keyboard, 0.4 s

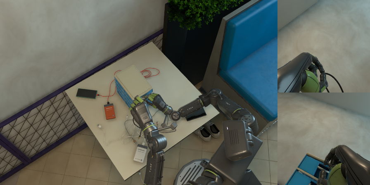R 2 1627 901, -84 24 49, -20 -97 13, 6, tips 18 32 106, 18 62 107, 6 44 74, -10 40 66, -21 39 60. L -39 1163 627, -40 51 76, 24 86 -45, 0, tips 18 -45 106, 18 -59 108, 7 -45 63, -10 -43 56, -22 -42 51. Base. Camera 1812, -2 86 50, 100 2 0

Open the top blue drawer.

R> a9 w16
